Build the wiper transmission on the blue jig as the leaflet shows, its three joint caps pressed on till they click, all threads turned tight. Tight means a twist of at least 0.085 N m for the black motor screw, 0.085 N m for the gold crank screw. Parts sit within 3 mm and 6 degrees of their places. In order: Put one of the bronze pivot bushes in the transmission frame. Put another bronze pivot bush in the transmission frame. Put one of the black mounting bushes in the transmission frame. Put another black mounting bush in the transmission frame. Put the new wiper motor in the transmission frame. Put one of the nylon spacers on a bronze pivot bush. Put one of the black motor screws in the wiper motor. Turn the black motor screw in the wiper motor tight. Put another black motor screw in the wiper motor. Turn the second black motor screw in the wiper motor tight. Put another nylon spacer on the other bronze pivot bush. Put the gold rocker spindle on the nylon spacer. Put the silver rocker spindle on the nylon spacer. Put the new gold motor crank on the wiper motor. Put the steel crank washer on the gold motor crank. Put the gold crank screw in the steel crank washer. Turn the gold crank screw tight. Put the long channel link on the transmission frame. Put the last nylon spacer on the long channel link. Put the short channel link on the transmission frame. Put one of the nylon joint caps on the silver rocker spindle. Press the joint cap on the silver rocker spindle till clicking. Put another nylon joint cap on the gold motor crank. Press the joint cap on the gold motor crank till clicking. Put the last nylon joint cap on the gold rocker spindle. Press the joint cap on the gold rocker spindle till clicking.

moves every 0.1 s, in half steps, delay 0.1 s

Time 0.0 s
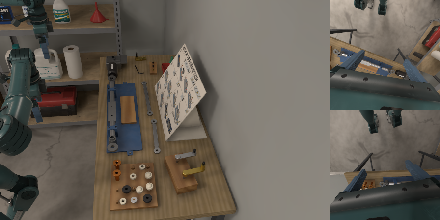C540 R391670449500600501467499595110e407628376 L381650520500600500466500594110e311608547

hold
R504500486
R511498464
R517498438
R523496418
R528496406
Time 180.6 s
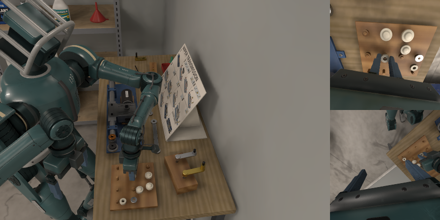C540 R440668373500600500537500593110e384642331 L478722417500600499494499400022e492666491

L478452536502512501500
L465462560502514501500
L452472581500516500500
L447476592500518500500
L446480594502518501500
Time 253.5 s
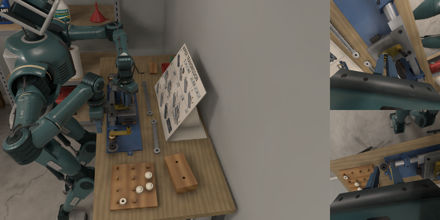C540 R443694452500600500487500599032e402656392 L463707506499600500425499566009e445651579

L503500499498616499500e501504498
L503500499498616499500
L503500499498616499500
L504500498500616500500e500502496
L504500498500616500500
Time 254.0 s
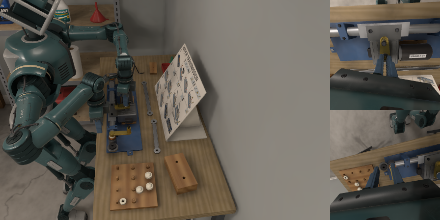C540 R443694452500600500487500599032e402656392 L463707506499600499522501598009e445653579

L504500498498618499500
L504500498498618499500e500504500
L504500498498616499500
L504500498498616499500
L502500497498616499500e500502500
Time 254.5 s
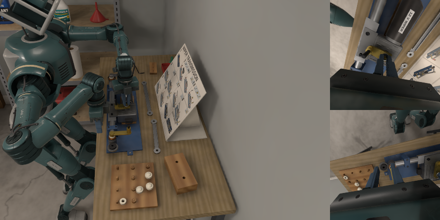C540 R443694452500600500487500599032e402656392 L464707506499600500596501528009e445654579

L502500497498616499500
L502500497498616499500
L502500497497616501500e500500500
L502500497497616501500
L501500498498616499500
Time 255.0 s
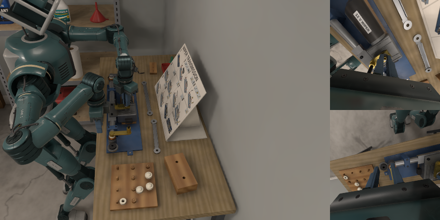C540 R443694452500600500487500599032e402656392 L464707506499600500571500430009e445655579

L501500498498618499500e501502498
L501500498500616500500
L501500498500614500500
L501500498498614499500e500498500
L501502498498614499500
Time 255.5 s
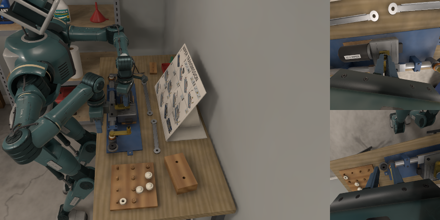C540 R443694452500600500487500599032e402655392 L464707506499600500472500404009e445656579

L501502498500602500500
L501500498500578500500
L503500499500550500500
hold
hold
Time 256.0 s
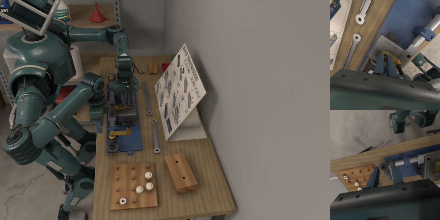C540 R443694452500600500487500599032e402656392 L464707506500600500411500455009e445656578

L503500499498500499500
hold
hold
L503500499500498500510
L503500499500498500508
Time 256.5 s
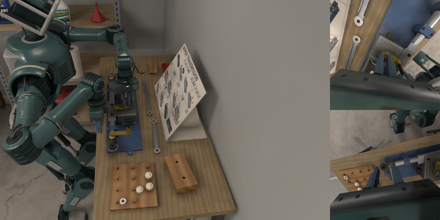C540 R443694452500600500487500599032e402656392 L464707506500600500410499457009e445656579

hold
hold
L497502501500474500500
L499502502500430500500e500494504
L500500500500398500500
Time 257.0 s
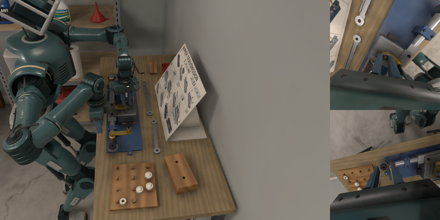C540 R443694452500600500487500599032e402656392 L464708506500600500413499450017e445656579

L500498500500388500500
L500500500500386500500
L500500500500386500500e500496500
L500500500500386500500
L500500500500386500500
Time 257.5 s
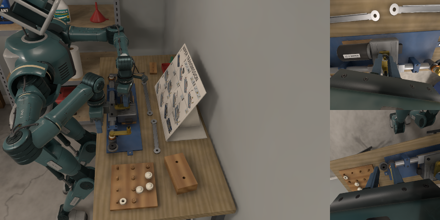C540 R443694452500600500487500599032e402656392 L464708506500600499497499400017e445655579

L500500500500386500500e500498500
L500500500500386500500
L500500500500386500500e499490502
L500500500500386500500
L500500500500386500500
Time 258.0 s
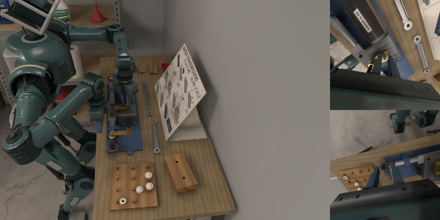C540 R443694452500600500487500599032e402656392 L464708506500600499586500449017e445654579

L500500500500386500500
L500500500500388500500
L500500500500386500500e499490502
L500500500500386500500
L500500500499386502500
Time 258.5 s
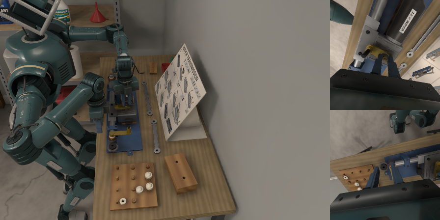C540 R443694452500600500487500599032e402656392 L464708506500600499586500551017e445653579

L500500500499386502500
L500500500500386500500e499492502
L500500500500386500500
L500500500500386500500
L500500500500386500500
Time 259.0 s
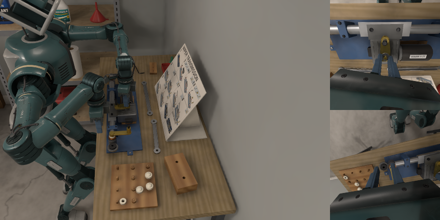C540 R443694452500600500487500599032e402656392 L464708506500600499497501600017e445652579

L500500500500386500500e499492502
L500500500500386500500
L500500500500386500500
L500500500500400500500
L500500500500422500500e499490497
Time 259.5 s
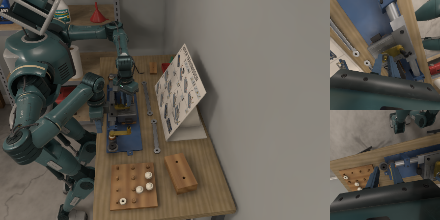C540 R443694452500600500487500599032e402656392 L464708506500600499411500546017e445651579

L500500500500450500483
L500500500500478500500
hold
hold
L503500499500526500500
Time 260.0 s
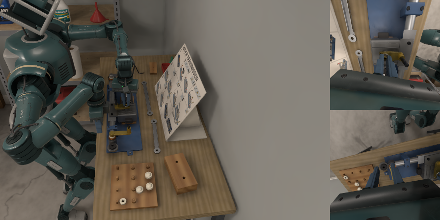C540 R443694452500600500487500599032e402656392 L464708506500600500400500507008e445650579

L503500499500572500500
L503500499498604499500
L503500499498614499500e501506503
L503500499500616500500
L503500499500616500500
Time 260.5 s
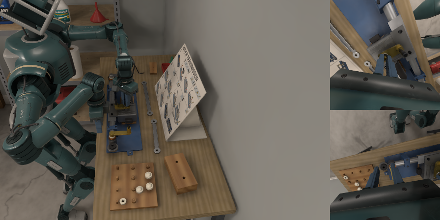C540 R443694452500600500487500599032e402656392 L463708506499600499425500566008e445651579

L503500499498616499500e501504498
L503500499498616499500
L503500499498616499500
L503500499498616499500e501502498
L503500499500616500500
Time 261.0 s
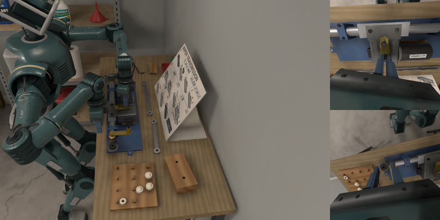C540 R443694452500600500487500599032e402656392 L463708506499600500522501598008e445653579

L504500498500616500500
L504500498498616499500e500500500
L504500498498616499500
L504500498498616499500
L504500498498616499500
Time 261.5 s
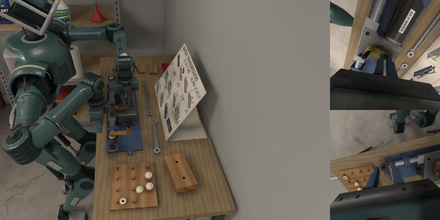C540 R443694452500600500487500599032e402656392 L464708506499600500596501528008e445654579

L502500497498616499500e500502500
L501500498498616499500
L501500498498618499500
L501500498498616499500e500498500
L501500498500614500500
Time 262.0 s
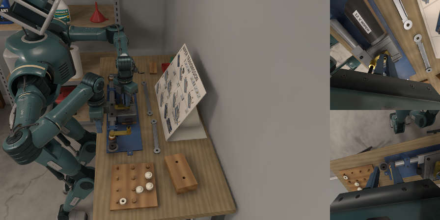C540 R443694452500600500487500599032e402656392 L464708506499600500570500429008e445655579

L501500498500614500500
L501500498498614499500
L501500498498614499500e501502498
L501500498500614500500
L501500498500614500500
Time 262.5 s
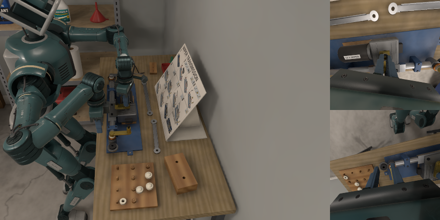C540 R443694452500600500487500599032e402656392 L464708506500600500472500404008e445656579

L501500498500602500500e499496502
L501500498499580502500
L503500499499550502500
L503500499498522499500
hold
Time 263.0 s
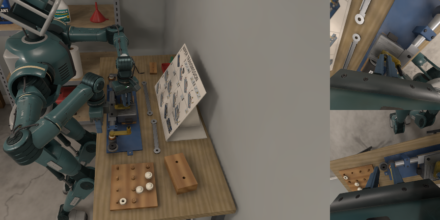C540 R443694452500600500487500599032e402656392 L464708506499600500411499455008e445656578

hold
L503500499500498500510
L503500499500498500509
hold
hold
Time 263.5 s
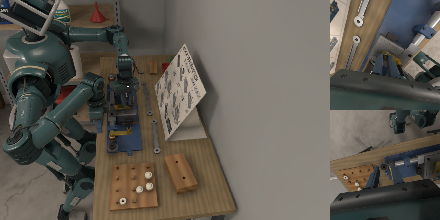C540 R443694452500600500487500599032e402656392 L464708506499600499410499457017e445656579

L499500502500492500500
L500500500500452500500
L500500500500408500500
L498500499501388498500
L500500500501384498500e500494500
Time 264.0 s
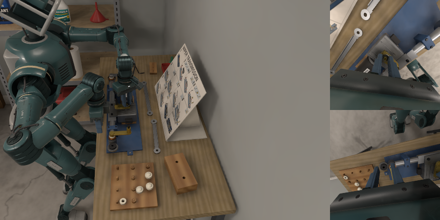C540 R443694452500600500487500599032e402656392 L464708506499600499430499428017e445656579

L500500500500384500500
L500500500500384500500
L500502500500384500500e499494502
L500500500500384500500
L500498500500384500500
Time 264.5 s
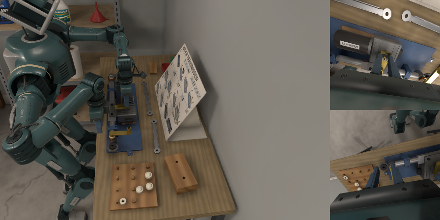C540 R443694452500600500487500599032e402656392 L464708506500600500531500405017e445655579

L500498500500384500500
L500500500500384500500e500496500
L500500500500384500500
L500500500500384500500
L500502500500384500500e500498500
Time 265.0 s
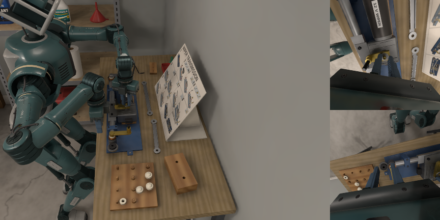C540 R443694452500600500487500599032e402656392 L464708506500600500599500483017e445654579

L500500500500384500500
L500500500500388500500
L500500500500408500500e499490502
L500500500500434500483
L500498500500466500500
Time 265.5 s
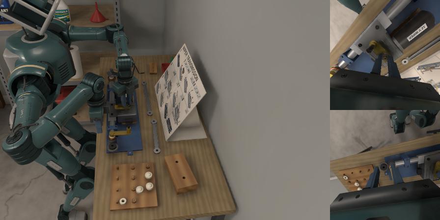C540 R443694452500600500487500599032e402656392 L464708506500600499567501574017e445653579

L500500500500488500500
hold
L500500500500508500500
L500500500500550500500
L500500500500592500500
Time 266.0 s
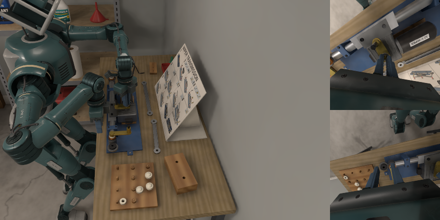C540 R443694452500600500487500599032e402656392 L464708506500600500556500583009e445653579

L500500500500610500500
L500500500500614500500e500502500
L502500501500616500500
L502500501500616500500
L502500501500616500500e500502500
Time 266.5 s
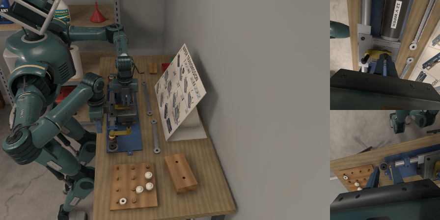C540 R443694452500600500487500599032e402656392 L464708505500600499599500511009e445654579

L503500502501616498500
L503500502501616498500
L504500500500616500500e499496502
L504500500498614499500
L504502500498614499500
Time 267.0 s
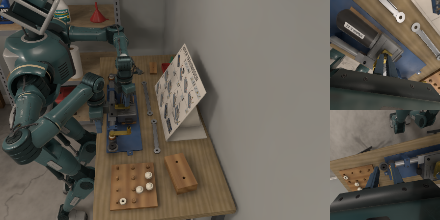C540 R443694452500600500487500599032e402656392 L463708506499600500546500411009e445655579

L506502499499616497500
L506502499499616497500e500498500
L506502499498616499500
L504502498498612499500
L504502498498590499500
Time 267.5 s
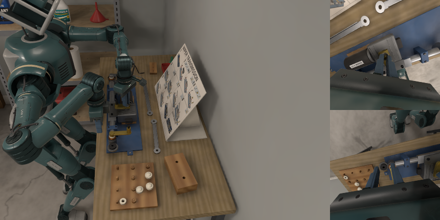C540 R443694452500600500487500599032e402656392 L463708506499600500444500417009e445655579

L505502496498566499500
L505502496498536499500
hold
hold
L503502495498500499510
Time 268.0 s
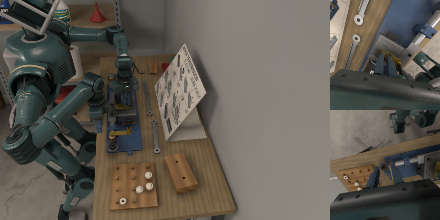C540 R443694452500600500487500599032e402656392 L463708506499600500410499456009e445656579

L503502495498500499508
hold
L500500500
L499498502500492500500
L500498500500454500500e500494500
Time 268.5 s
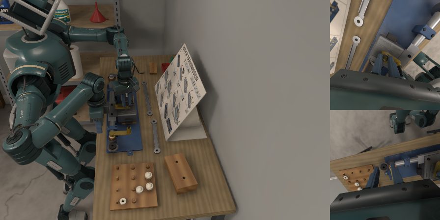C540 R443694452500600500487500599032e402656392 L464708506500600499410500456017e445657579

L501500498500414500500
L501500498500394500500e499492497
L500500500500390500500
L500500500500392500500
L500500500500392500500
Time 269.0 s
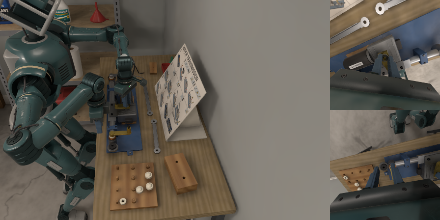C540 R443694452500600500487500599032e402657392 L464708505500600499463499407017e445655579

L500500500500392500500
L500500500500392500500e500492500
L498500499500390500500
L500500500500390500500
L500502500500392500500
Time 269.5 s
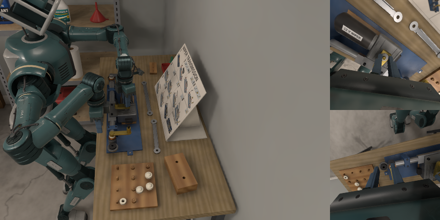C540 R443694452500600500487500599032e402656392 L464708505500600499560500420017e445655579

L500500500500392500500e500496500
L500500500500392500500
L500500500500390500500
L500500500500390500500e499494502
L500500500500392500500
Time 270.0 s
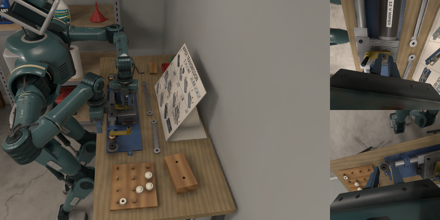C540 R443694452500600500487500599032e402656392 L464708505500600500600500509017e445655578

L500500500500392500500
L500500500499392502500
L500500500500390500500e499492502
L500500500500394500500
L498500499500414500500
